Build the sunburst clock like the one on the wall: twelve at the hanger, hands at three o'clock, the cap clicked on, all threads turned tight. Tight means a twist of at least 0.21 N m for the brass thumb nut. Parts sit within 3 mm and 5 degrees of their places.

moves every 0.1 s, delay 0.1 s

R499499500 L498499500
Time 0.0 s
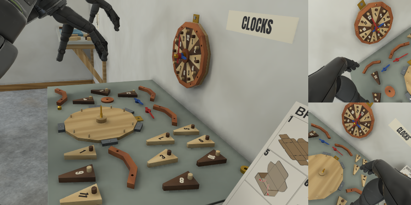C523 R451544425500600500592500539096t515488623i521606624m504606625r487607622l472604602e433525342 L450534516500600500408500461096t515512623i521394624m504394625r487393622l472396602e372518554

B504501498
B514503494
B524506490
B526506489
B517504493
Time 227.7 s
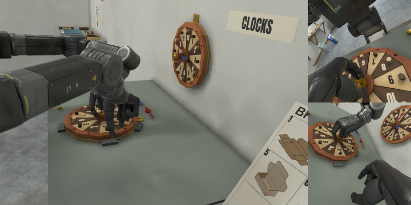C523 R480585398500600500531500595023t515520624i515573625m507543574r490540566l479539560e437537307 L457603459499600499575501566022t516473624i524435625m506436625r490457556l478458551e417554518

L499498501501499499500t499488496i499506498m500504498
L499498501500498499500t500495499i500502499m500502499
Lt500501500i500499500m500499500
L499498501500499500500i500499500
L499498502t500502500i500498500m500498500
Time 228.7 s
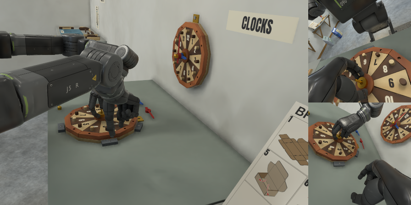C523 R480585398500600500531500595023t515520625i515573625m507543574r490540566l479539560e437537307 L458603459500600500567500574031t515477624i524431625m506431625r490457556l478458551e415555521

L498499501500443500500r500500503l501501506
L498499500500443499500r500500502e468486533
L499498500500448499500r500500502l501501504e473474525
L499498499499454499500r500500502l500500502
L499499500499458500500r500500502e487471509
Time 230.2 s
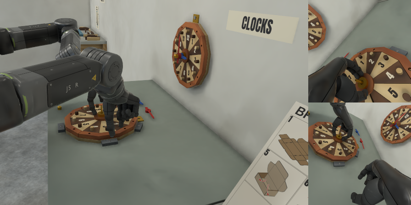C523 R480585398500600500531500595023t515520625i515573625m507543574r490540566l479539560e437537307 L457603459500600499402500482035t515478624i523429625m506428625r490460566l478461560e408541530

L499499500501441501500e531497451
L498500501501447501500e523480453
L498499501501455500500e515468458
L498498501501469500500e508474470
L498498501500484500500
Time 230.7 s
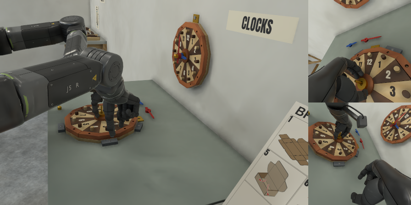C523 R480585398500600500531500595023t515520625i515573625m507543574r490540566l479539560e437537307 L458603459500600500455500411035t515478624i523429625m506428625r490460566l478461560e421536508

hold
L499499501
hold
hold
hold
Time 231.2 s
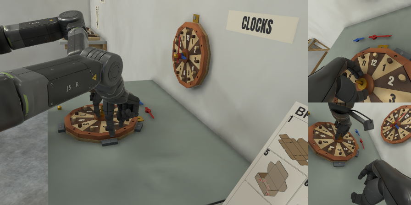C523 R480585399500600500531500595023t515520625i515573625m507543574r490540566l479539560e437537307 L457603459500600500468500405035t515478624i523429625m506428625r490460566l478461560e422532505

L499499500500501500500t500495500i500505500m500505500
L499499499500502500500
Lt500495500i500505500m500505500
L499499498500502500500t500495500i500505500m500505500
L499499499500511500500t500498500i500505500m500505500
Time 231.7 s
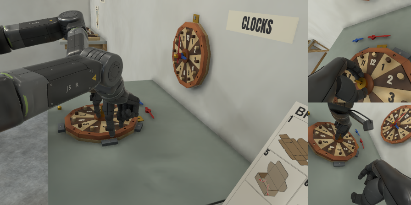C523 R480585398500600500531500595023t515520625i515573625m507543574r490540566l479539560e437537307 L458603459500600500466500406026t515474624i523433625m506433625r490460566l478461560e422532505

L499499500500523500500t500501500i500503500m500501500e494492510
L499499500499538500500t501490497i499505498m500506497r500500499l501500499
L498499500499550500500t501479493i499509496m499510495r500500497l501500497e480490533
L498498500499556500500t502471489i498513495m499514494
L498498501500558499500t501476492i499511497m499512495r500500497e471496543
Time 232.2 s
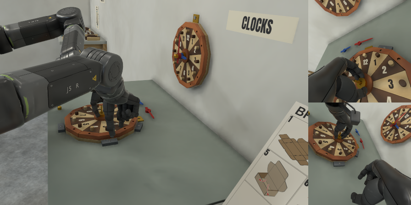C523 R480585398500600500531500595023t515520625i515573625m507543574r490540566l479539560e437538307 L458603458499600500427499432021t516472624i523436625m506435625r490460565l479461559e417529513

L499498501500557499500t501475491i498512497m500513495r500500497l501500497
L499498501500557500500t501474490i498512496m500514494e467501540
L499498501499552500500r500500497
L499498501499548500500r500499497l500500498e478490517
L500498501499542500500
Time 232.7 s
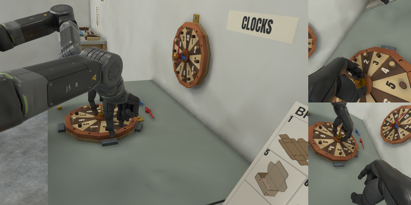C523 R480585398500600500531500595023t515520625i515573625m507543574r490540566l479539560e437537307 L457603458499600501402499522020t516471624i523437625m506435625r490460560l479461555e403529532

L500498501499537500500r500499498l500499498
L501498501499532500500
L501498500499531499500r500499498l500499498e499520508
L501498500500533499500e501542512
L501498500499537500500e505560510
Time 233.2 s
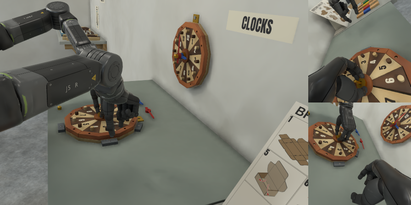C523 R480585398500600500531500595023t515520625i515573625m507543574r490540566l479539560e437537307 L457603458500600501434499575020t516471624i523438625m506436625r490459557l479460552e398528536

L501497500499540500500t500472490m500512495r499499499l500499499e510560501
L501498500499546500500
L501498500500552500500
L501498499500557501500
L501498499500558501500
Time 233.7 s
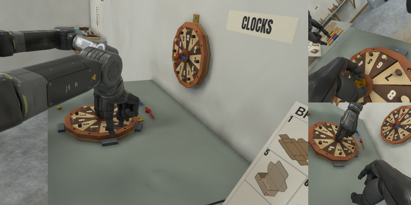C523 R480585399500600500531500595023t515520625i515573625m507543574r490540566l479539560e437538307 L457603459501600501501499600020t517471624i524437625m507436625r490458556l478459551e404552535

L501497498499551501500t498473490r500499500e530503461
L500497498499542500500
L500497498500526500500
L500497498500512500500
hold
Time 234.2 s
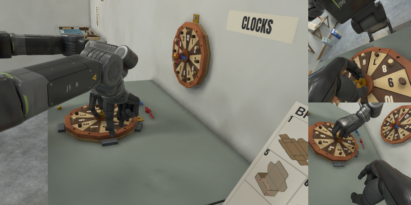C523 R480585399500600500531500595023t515520625i515573625m507543574r490540566l479539560e437537307 L457603459501600500571500571020t518471624i524437625m507436625r490457556l478459551e416554519

hold
L500497498500499500500t497477492i498510497m499511496
L500497498500498500500t498490497i499504499m500505498
L500497499t500501500i500499500m500499500
Li500499500
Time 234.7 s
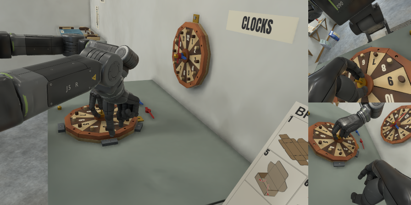C523 R480585399500600500531500595023t515520625i515573625m507543574r490540566l479539560e437537307 L457603459501600500572500570021t518472624i524436625m507435626r490457556l478459551e417554519

L500498500t500502500i500499500m500499500
L499498501501498501500t499502500i500499500m500498500
L498499502501490501500t499504500i500496500m500496500
L498499501500478500500t498505500i500494500m500495500r500501502l501502503
L498500502500464500500t498503500r500502506l501502505e480499528
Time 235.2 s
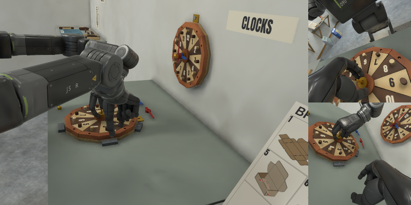C523 R480585398500600500531500595023t515520625i515573625m507543574r490540566l479539560e437537307 L458603459500600500565500576029t518476624i524432625m507431626r490457556l478459551e416554520

L498499501500454500500t498501500i500498500m499498500r500501504l500501504
L498499501500448500500r500501506l500501506e470491535
L498499500500447499500r500501505
L499498500499450499500t499500500
L499498500499453500500r500500502e479475518
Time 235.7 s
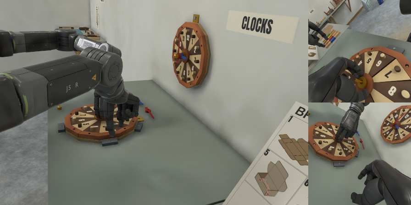C523 R480585398500600500531500595023t515520624i515573625m507543574r490540566l479539560e437537307 L458603459500600501489499599035t516478624i524428626m506429626r490459564l478461559e404552535

L499499500499457500500r500500501
L499499500500461500500e493468502
L498499500499463500500e497470497
L498499501500463500500
L498499501500462500500
